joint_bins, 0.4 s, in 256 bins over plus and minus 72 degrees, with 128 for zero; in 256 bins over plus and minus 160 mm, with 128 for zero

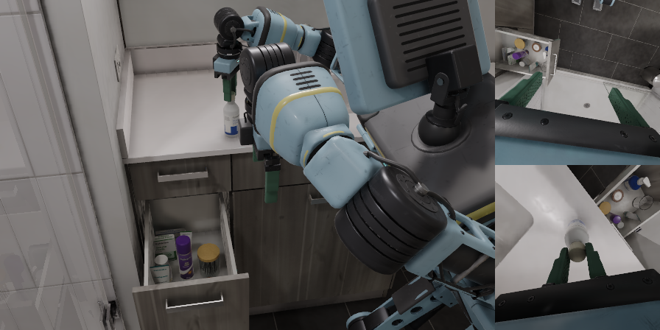R joints 142 84 -96 91 -87 107 -143, 424 -574 1013, 1 1 -100, 49 87 1, 26. L joints 154 9 -90 84 -56 98 -102, 432 -18 1151, 0 0 -100, 0 100 0, 110. Torso joints 377. Camera 570 645 1681, -13 -79 -60, -99 16 0

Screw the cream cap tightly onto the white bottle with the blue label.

125 129 129 128 127 126 157 0 128 128 128 127 128 128 128 255 128
